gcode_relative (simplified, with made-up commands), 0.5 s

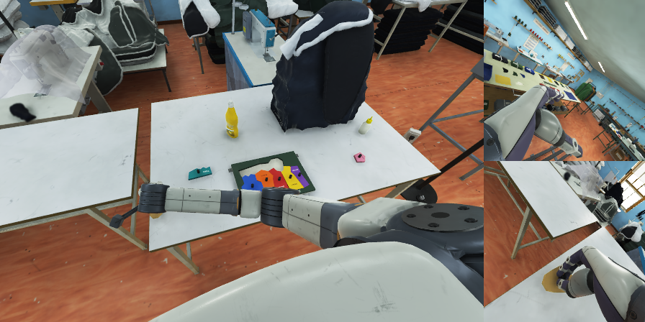R 518 127 63, 0 1 -100, 96 29 0, 2, tips 15 38 124, 24 54 125, 6 56 126, -10 40 59, -21 40 53. L 211 648 635, 31 94 -15, 94 -33 -12, 96, tips 15 12 123, 21 -106 124, 4 -106 125, -13 -107 122, -28 -104 102. Head -24 52. Camera 119 -30 711, 56 -25 -79, -40 -92 0

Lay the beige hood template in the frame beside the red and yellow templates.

T1 G91 G1 X0.4 Y0.6 Z8.3 A0.0 B0.0 C0.0 S0.0
T1 M100 (thumb) 0.0 3.3 -1.4
T1 M100 (middle) -0.2 -2.2 -1.6
T1 M100 (ring) -0.9 1.0 -1.0
T1 M100 (little) -0.4 1.1 -1.3
